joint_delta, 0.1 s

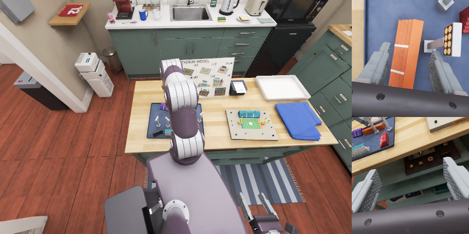R joints 32 52 23 140 -87 -63 154, 252 -89 193, 29 87 -39, 90 -38 -19, 94. L joints 79 43 47 65 -139 -45 -144, 221 524 80, 43 -27 -86, -52 -86 1, 58. Torso joints 830. Base. Head 67 60. Camera -50 46 854, 20 47 -86, 92 -38 1

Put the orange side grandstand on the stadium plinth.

R499500500500501500500500 L498547497470503512495490 B500500500 E499500
